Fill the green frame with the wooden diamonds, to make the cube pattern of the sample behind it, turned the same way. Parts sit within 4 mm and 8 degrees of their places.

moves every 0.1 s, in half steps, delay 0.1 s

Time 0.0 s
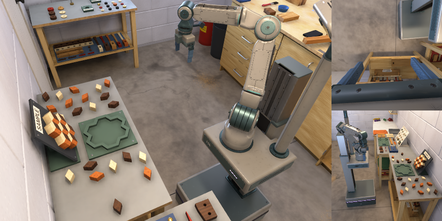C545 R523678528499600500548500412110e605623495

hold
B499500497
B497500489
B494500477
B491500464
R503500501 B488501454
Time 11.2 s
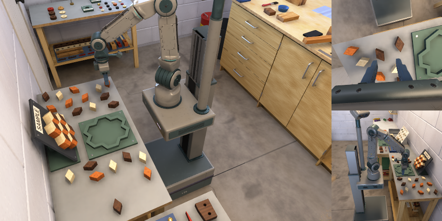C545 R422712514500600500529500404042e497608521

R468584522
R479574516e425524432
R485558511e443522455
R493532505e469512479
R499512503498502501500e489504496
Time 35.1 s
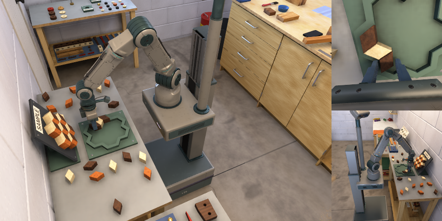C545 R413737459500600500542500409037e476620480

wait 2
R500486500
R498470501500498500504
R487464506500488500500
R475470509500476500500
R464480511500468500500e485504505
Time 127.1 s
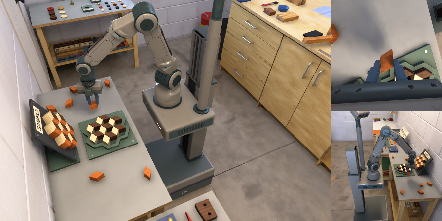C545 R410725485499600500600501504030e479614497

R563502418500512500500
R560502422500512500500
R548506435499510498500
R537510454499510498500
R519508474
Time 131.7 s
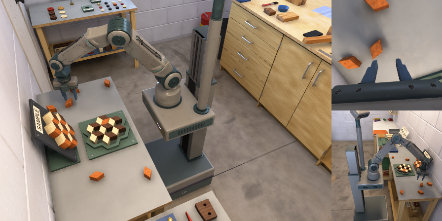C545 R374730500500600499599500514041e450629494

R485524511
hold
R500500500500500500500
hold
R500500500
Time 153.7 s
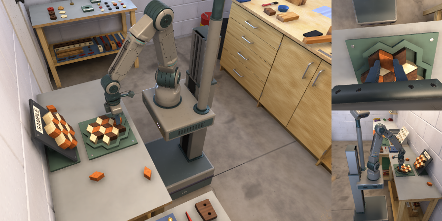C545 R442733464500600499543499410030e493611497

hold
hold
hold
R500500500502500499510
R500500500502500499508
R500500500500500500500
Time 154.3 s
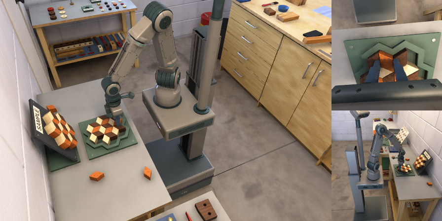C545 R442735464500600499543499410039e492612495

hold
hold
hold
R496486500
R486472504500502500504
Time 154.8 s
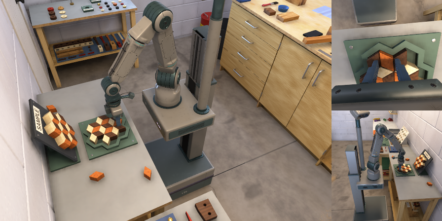C545 R442735464500600500543499410038e492612495

R458466514
R429474522499504503500
R403486529499506503500
R392494532498508505500
R386500534498508505500
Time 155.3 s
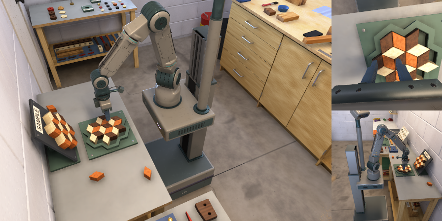C545 R429729467499600499541499409042e489612495

R386500534500506504500
R386500534500506504500e435532461
R384500535498506505500e431534467
R384500535498508505500
R385500537500508504500
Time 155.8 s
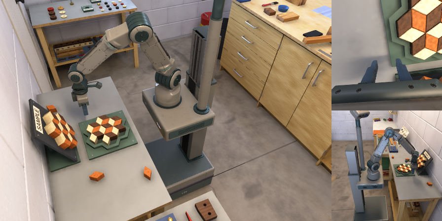C545 R397729477495600498535499406042e474619486

R386500534500506504500
R386500534498506505500
R386500534498506505500
R386502534498508505500
R386506534500508504500
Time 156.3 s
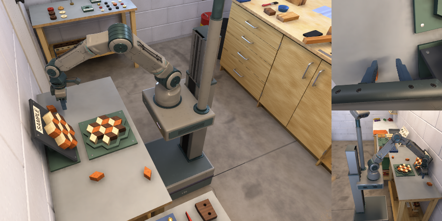C545 R371729485492600497530499404042e454630484

R392512534498506505500
R419524524498506505500
R452532514498506505500
R482524503500504504500
hold
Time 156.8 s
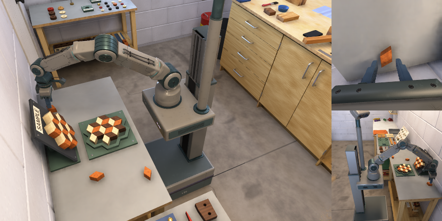C545 R349733492489599496524499403042e437644487

hold
R501498502
hold
R500506500
R500520500e496512491
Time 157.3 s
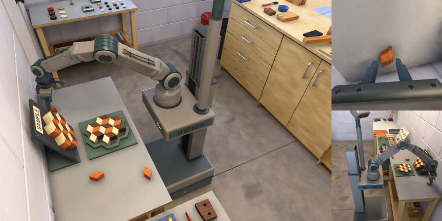C545 R348734492488599497523500403042e437644487

R500526500e493514490
R500522500e493510494
R500510500
hold
hold
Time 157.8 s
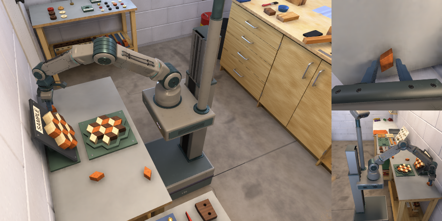C545 R348739492488599497523500403042e435646486

R500498500502500499480
hold
R500500500500500500500
hold
hold
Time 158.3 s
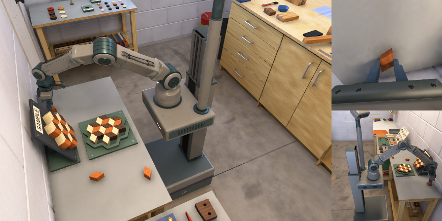C545 R348739492488599497523500403030e435646485

hold
R502484499
R506468498500498500500
R525448487500488500500
R545444474500478500500
R568450460500468500500
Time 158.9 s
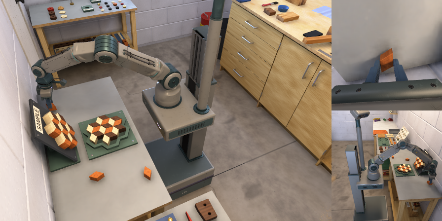C545 R349735492488599497524500403030e438643486

R579466455500464500500
R585482450499462498500
R587490449499464498500
R588496447502464499500
R585500446500462500500
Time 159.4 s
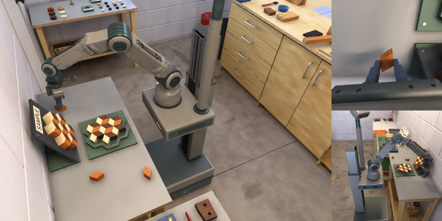C545 R369725480489599493553500415030e454629487

R585500444500462500500
R583500445499462498500e551474502
R584498442499464498500
R583500440500464500500
R581500441500464500500
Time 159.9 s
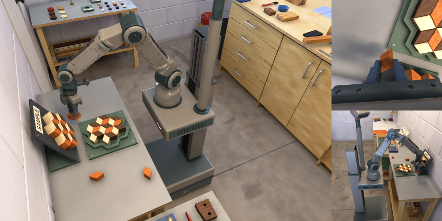C545 R388725467492599490576500435030e468621488

R580500439500462500500
R577500436499462498500
R577500436500462500500
R576500434500464500500
R574502435500464500500
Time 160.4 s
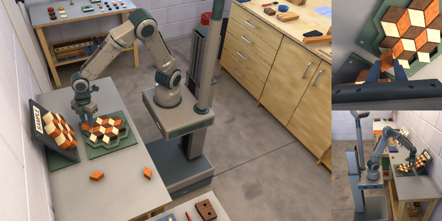C545 R410725450495599488594500465030e478616489

R561506445499466498500
R544510461499470498500
R524508479500482500500
R509504492500492500500
hold
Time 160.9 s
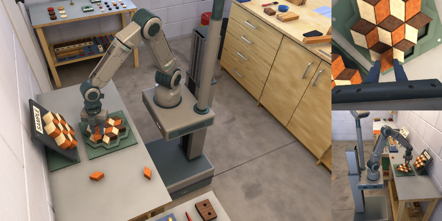C545 R424727438499599487600500491030e481616488

hold
R498504501500502500500
R498508501
R498512501500502500500
R500514500
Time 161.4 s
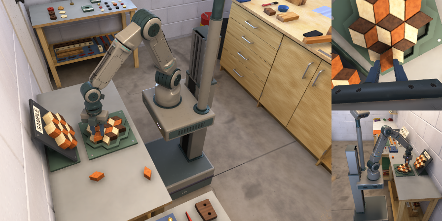C545 R424727438499599487600500491030e481616487

R501518502
R501522502
R499524503
R500524500
R500516500
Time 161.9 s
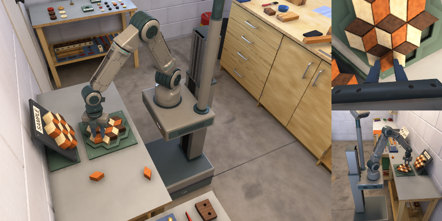C545 R424732438499599487600500491030e479617485

hold
hold
R500500500500500500490
R500500500500500500510
R501500502500500500508
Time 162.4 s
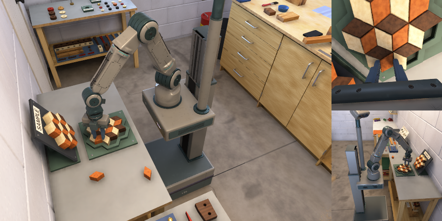C545 R424735438499599487600500491030e478618485

hold
hold
hold
hold
hold
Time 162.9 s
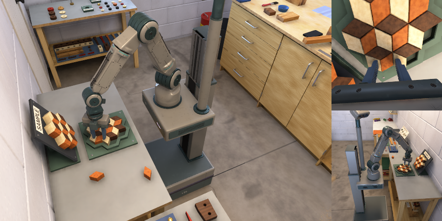C545 R424735438499599487600500491038e478618485

hold
R505486496
R513472490500500500504
R535468474503500501500
R560476457504500500500e540492491
R581488441506500499500
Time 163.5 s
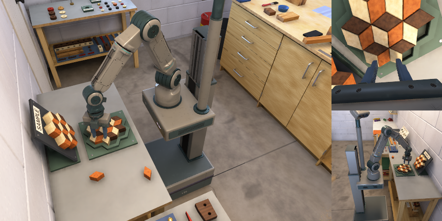C545 R426731437499599487600500491042e481617486

R591496434
R595500433504500498500
R595500433504500498500
R597500432506500499500
R594500431506500499500
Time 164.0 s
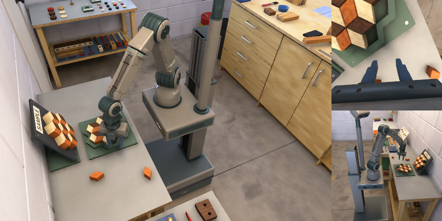C545 R450729420499600492600500491042e491616481

R597500432
R595502433504500498500
R595504433504500500500
R590512435504500500500e538524453
R568524451504498498500e531526456
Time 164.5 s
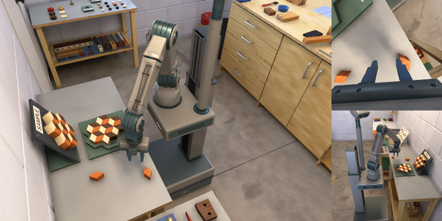C545 R474729403499600497600500491042e499620472

R540532472504500498500e516524462
R513524490
R504510498
hold
hold
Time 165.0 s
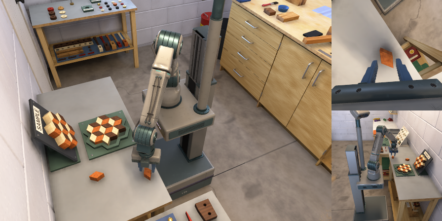C545 R484734396500600499600500491042e503624465

hold
R501512502500498500500
R501524502
R500524500
R500514500
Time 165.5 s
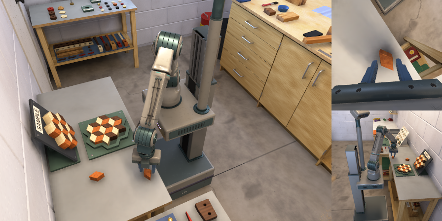C545 R484737396500600499600500491042e503625464

R498506501
hold
hold
R500500500500500500480
hold
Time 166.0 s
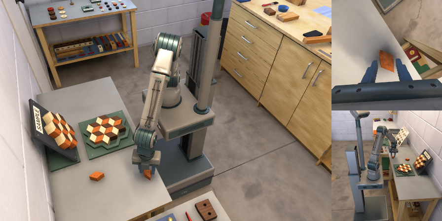C545 R484739396500600499600500491041e503626463

hold
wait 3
R501484502
R498466505499502498500
R485450522499512498500
R472446541500524500500
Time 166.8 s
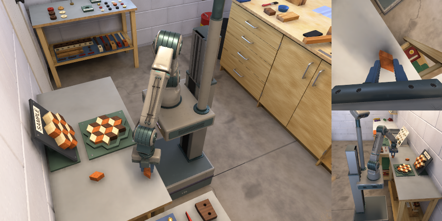C545 R483735397500600499600500490030e503624465

R464454557500532500500
R459466566502536499500
R453482573502540499500
R451490573503540501500
R454494575501540502500
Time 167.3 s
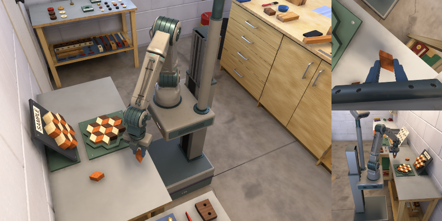C545 R474726410501600499594499465030e501617477

R453496573500540500500
R451500573500540500500
R451500573502538499500
R453500573502538499500
R451500573500540500500
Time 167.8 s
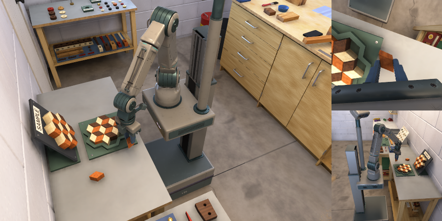C545 R461725430500600499574499432030e498613488

R451500573501540502500
R455502572501540502500
R461506561500536500500
R471510548500530500500
R483508527500518500500
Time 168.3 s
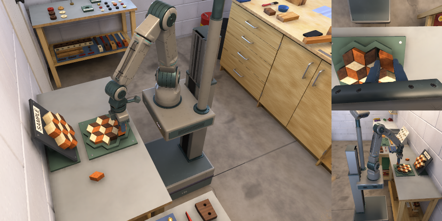C545 R450726447500600499547499412030e496611496

R493504509
hold
hold
hold
R502502499503498501500
R502506499e506502489
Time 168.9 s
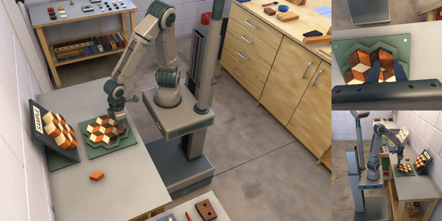C545 R449727450500600499542499409030e496611497

R502512499
R500516500
R498520501
R498522501
R501524502
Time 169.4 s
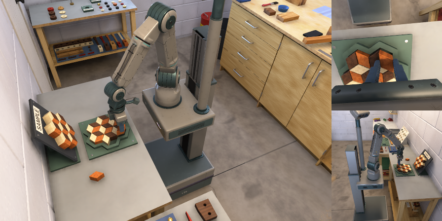C545 R449730449499600500543501410030e496611493

R500524500
R500516500
hold
hold
hold
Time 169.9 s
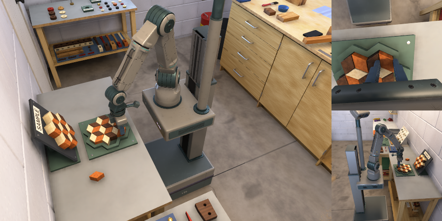C545 R449735449499600500543500410030e495613490

R498500501500500500510
R498500501500500500508
hold
hold
hold
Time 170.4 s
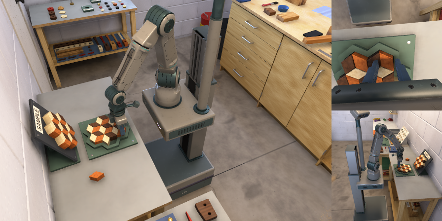C545 R448735450499600500543500410038e494613490

hold
R500486496
R496474486500500500504
R486468458498494501500
R476476430500488500500
R467488403500484500500
R464496391500482500500
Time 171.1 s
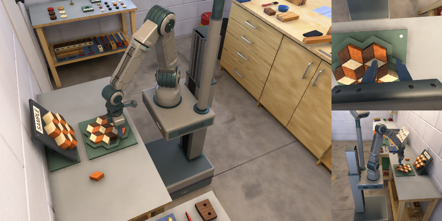C545 R446729442499600500547500411042e495613488

R462500388500482500500
R464500387500484500500
R464500387498484501500e478550420
R462500388497484499500
R462506388497484499500
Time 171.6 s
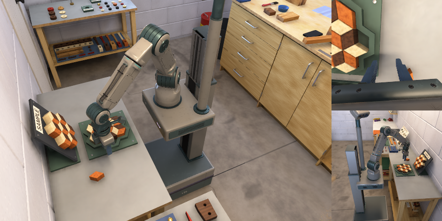C545 R437729414499600500559501419042e489624468

R463514394500484500500
R473524422500484500500
R486532454498484501500
R492522482
R498508494
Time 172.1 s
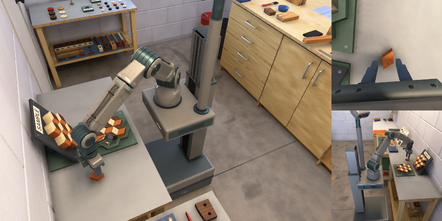C545 R430733392500600500570500428042e481638453

R500500500
hold
hold
R500512500500498500500
R500524500
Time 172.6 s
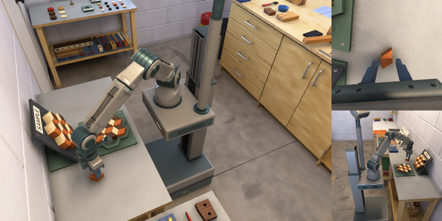C545 R429734391500600499571500429042e481638452

R501526502
R501516502
hold
hold
R500500500500500500480
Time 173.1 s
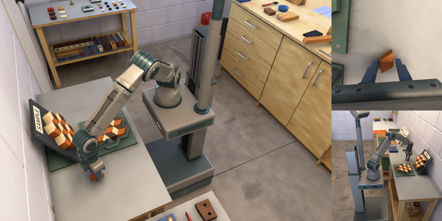C545 R430739391500600500571500430042e480640451

hold
hold
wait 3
R498484501
R501466506500498500500
R504450524500488500500
